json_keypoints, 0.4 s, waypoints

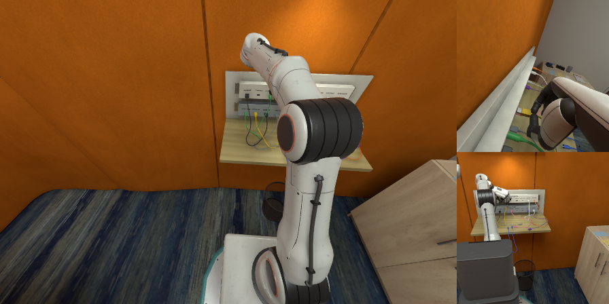R 699 -53 1037, 27 -13 -95, -13 -99 9, 0, tips 22 58 154, 26 78 157, 9 62 96, -14 59 86, -30 57 78. Base. Camera 17 161 1418, 67 4 -74, 7 -100 0
{"arm": {"points": [666.6, -38.1, 1152.1, 700.2, -43.3, 1036.5, 697.6, -63.0, 1038.4], "thumb": [21.6, 57.9, 153.9], "index": [25.9, 78.4, 157.1], "middle": [8.9, 62.0, 96.2], "ring": [-14.3, 58.8, 85.9], "little": [-30.4, 57.4, 77.8]}, "base": [0.0, 0.0, 0.000]}

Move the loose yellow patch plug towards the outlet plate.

{"arm": {"points": [682.3, -36.8, 1155.3, 716.1, -42.5, 1039.9, 713.6, -62.2, 1041.9], "thumb": [25.2, 65.3, 149.6], "index": [27.8, 66.2, 151.4], "middle": [8.7, 62.2, 95.7], "ring": [-14.6, 58.6, 85.3], "little": [-30.4, 57.4, 76.8]}, "base": [0.5, 0.1, 0.000]}
